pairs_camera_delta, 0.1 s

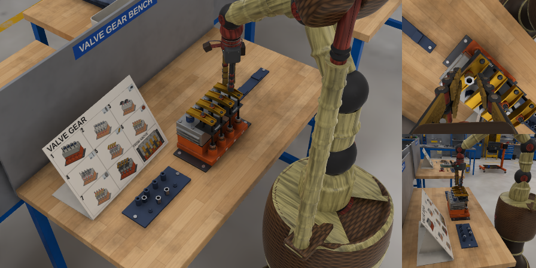R 102 -181 1862, 2 69 72, 14 72 -68, 29. Base. Camera 1451, -2 -69 -72

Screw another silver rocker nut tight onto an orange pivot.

position x=-1 y=-8 z=-9 rotation rx=+0.0 ry=-0.1 rz=+0.0 | base forward=+0 left=+0 turn_left=+0.0
